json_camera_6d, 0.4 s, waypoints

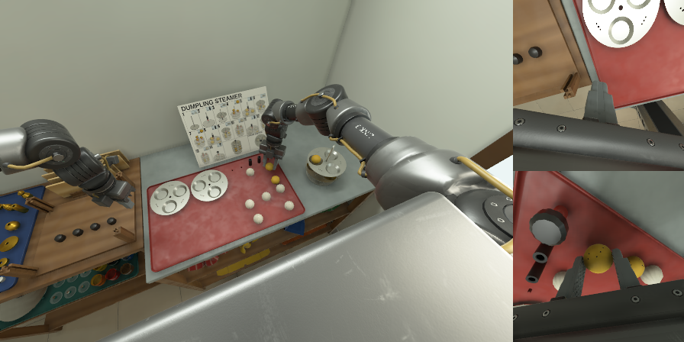R 64 -27 884, -8 72 68, 92 32 -23, 40. L -423 111 608, 0 59 81, 99 11 -8, 0. Base. Head -22 54. Camera 746, 0 -58 -81
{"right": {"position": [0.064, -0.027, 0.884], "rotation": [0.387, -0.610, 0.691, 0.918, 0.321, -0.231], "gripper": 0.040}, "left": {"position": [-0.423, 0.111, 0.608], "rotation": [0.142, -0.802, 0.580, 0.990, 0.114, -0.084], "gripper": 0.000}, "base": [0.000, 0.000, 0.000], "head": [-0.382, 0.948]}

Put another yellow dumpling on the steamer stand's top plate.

{"right": {"position": [0.099, -0.064, 0.842], "rotation": [0.387, -0.607, 0.694, 0.918, 0.321, -0.231], "gripper": 0.034}, "left": {"position": [-0.423, 0.111, 0.607], "rotation": [0.142, -0.803, 0.579, 0.990, 0.114, -0.083], "gripper": 0.000}, "base": [0.000, 0.000, 0.000], "head": [-0.383, 0.948]}
